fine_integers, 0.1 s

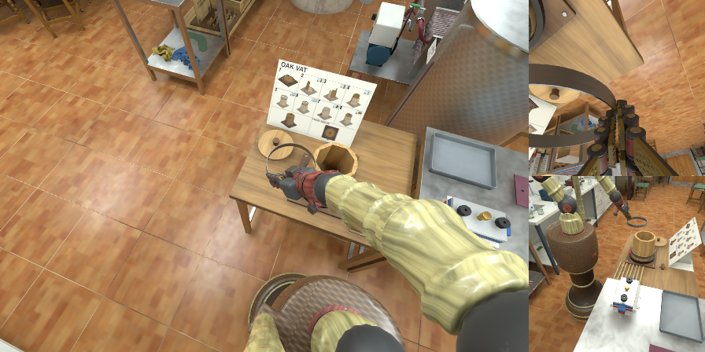R 335 383 1046, 16 62 -77, -94 34 7, 1. Base. Camera 26 227 1762, 38 23 -90, 53 -85 0
33472,38313,104589,-14345,21059,6067,89,0,0,0

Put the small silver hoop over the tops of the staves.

36872,34744,105835,-13739,21387,5873,0,4,-6,-1
